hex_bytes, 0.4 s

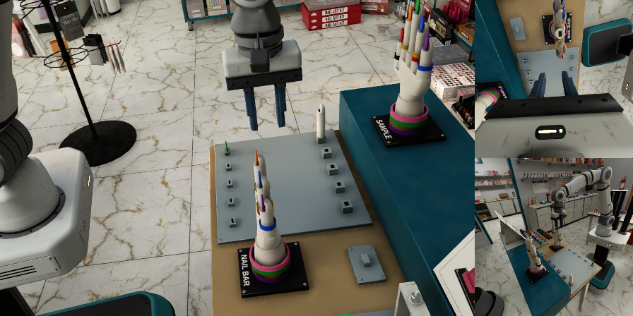R 2 393 615, 0 100 0, -100 0 -6, 32. Camera 649, -7 60 80, 99 12 0

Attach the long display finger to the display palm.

41A5ED925800800800B48
